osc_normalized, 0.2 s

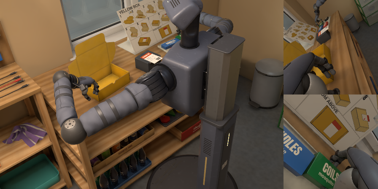R 554 -690 28, -4 -20 -98, 98 -18 0, 54, tips 15 14 124, 24 83 126, 6 83 125, -10 40 63, -21 39 57. L 443 242 142, 2 -16 -99, -9 98 -17, 30, tips 14 -24 125, 24 -69 125, 7 -69 126, -10 -40 66, -21 -40 60. Base. Camera -571 940 1064, 55 -57 -62, -75 -66 -6

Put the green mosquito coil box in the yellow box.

[-0.001, 0.001, 0.197, 0.000, 0.000, 0.000, 0.21, 0.000, 0.021, -0.006, -0.003, -0.021, -0.006, 0.000, -0.026, -0.008, 0.000, -0.001, -0.018, 0.002, 0.003, -0.006, 0.000, 0.000, 0.000, 0.000, 0.000, 0.000, 0.37, 0.000, 0.000, 0.000, 0.000, 0.000, 0.000, 0.000, 0.000, 0.000, 0.000, 0.000, 0.000, 0.000, 0.000, 0.000, 0.000, 0.000, 0.000]
